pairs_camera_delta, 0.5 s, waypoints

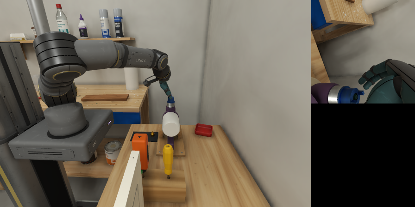R 64 -41 730, 43 82 38, -11 -38 92, 43, tips 13 11 105, 18 66 105, 4 67 105. Base. Camera 486, -2 -92 -38

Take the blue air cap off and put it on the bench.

position x=+9 y=+16 z=+8 rotation rx=+0.0 ry=+0.0 rz=-0.1 grip=-17 thumb thumb_x=+0 thumb_y=+8 thumb_z=+0 index index_x=+0 index_y=-10 index_z=+0 middle middle_x=+0 middle_y=-10 middle_z=+0 | base forward=+0 left=+0 turn_left=+0.0
